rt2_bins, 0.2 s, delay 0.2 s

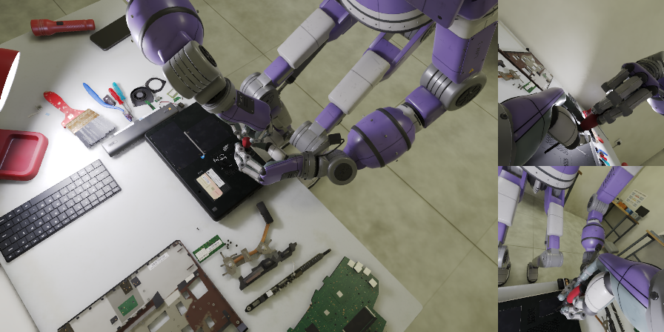R 362 68 156, 3 2 -100, -75 66 -1, 12, tips 15 34 123, 23 62 125, 6 59 124, -11 43 56. L 367 63 106, 21 -98 -2, -98 -21 -5, 10, tips 16 -30 125, 21 -56 125, 4 -54 125, -10 -34 99. Base. Camera 655 340 788, -35 -30 -89, -76 65 8

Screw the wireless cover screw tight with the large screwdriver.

0 127 128 127 129 130 42 255 128 128 128 128 128 128 128 128 128 128 128 128 128 128 128 128 128 128 230 128 128 128 128 128 128 128 128 128 128 128 128 128 128 128
